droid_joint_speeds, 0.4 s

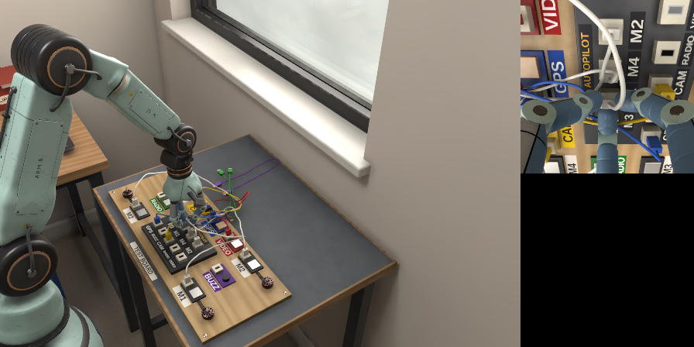R joints 6 12 123 -1 35 -134, 363 -50 70, -1 -3 -100, -63 78 -2, 9, tips 0 -13 147, 13 9 146, -7 5 147. Torso joints 228. Base. Camera -280 -744 934, 64 46 -61, 58 -81 0

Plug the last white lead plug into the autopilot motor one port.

[-0.05, 0.05, -0.08, -0.08, 0.14, 0.01, 1.00, 0.000, 0.000, 0.000, 0.000, 0.000, 0.000, 0.000, 0.000, 0.000, 0.000, 0.000, 0.000, 0.000]
